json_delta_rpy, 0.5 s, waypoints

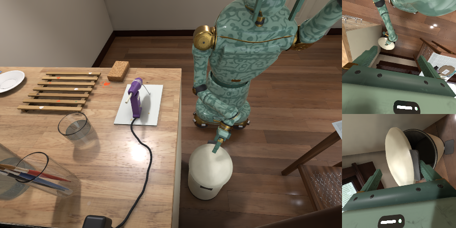R 586 -150 497, 52 -36 -78, -79 14 -60, 98. L 410 -34 1117, 0 0 -100, 0 100 0, 110. Camera 1052 -319 1381, -61 -9 -78, -8 100 -5

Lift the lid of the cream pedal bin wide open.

{"right": {"position": {"x": 83.7, "y": -14.3, "z": 79.3}, "rotation": {"roll": 1.6, "pitch": 9.1, "yaw": 0.2}, "grip": 0.51}, "left": {"position": {"x": 0.1, "y": -0.1, "z": 0.1}}}
